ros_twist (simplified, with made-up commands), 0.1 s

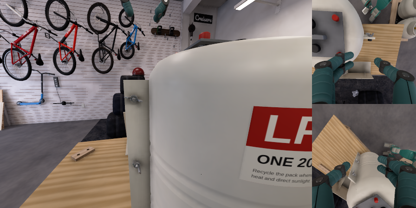R 564 -229 1190, 0 1 -100, -99 -12 0, 60, tips 0 -39 146, 12 38 146, -12 37 147. L 387 224 1217, -2 -3 -100, -69 72 -1, 44, tips 0 31 145, 12 -30 147, -12 -31 146. Base. Head 34 12. Camera 184 53 1063, 81 55 -21, 56 -83 0

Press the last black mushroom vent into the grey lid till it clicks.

finished: true
